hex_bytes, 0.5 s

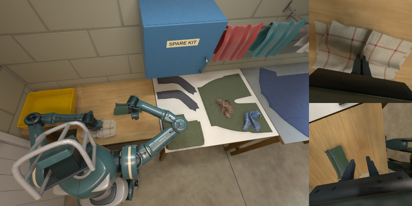R -112 927 409, 0 100 0, 10 0 -100, 33. L -419 1066 358, -1 100 0, 100 1 10, 3. Base. Camera 1080, 2 87 49, 100 -2 0

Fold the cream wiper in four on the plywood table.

800800800800800800B267F580266F800800800FFF800800800
